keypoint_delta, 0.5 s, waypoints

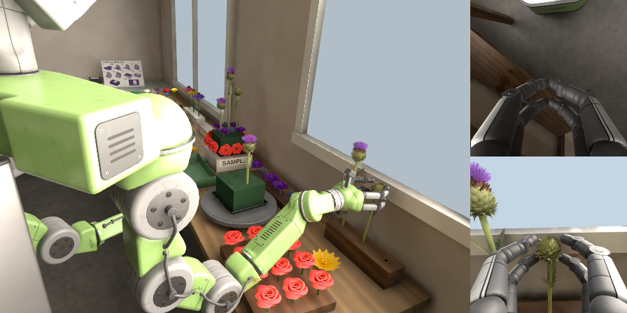R 433 424 773, 91 0 41, 41 0 -91, 36, tips 19 -26 147, 18 26 147, -18 25 147, -18 -25 147. L -199 826 875, 23 97 4, -87 19 45, 0, tips 18 7 146, 18 -6 146, -18 -6 146, -18 7 146. Base. Camera 1530, 2 40 92, 100 -4 0

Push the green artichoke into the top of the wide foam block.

R501490500508500483492501518t500511497i500485495m500485496r500515496 L500500500t500498499i500503499m500503498r500496498 B500500500
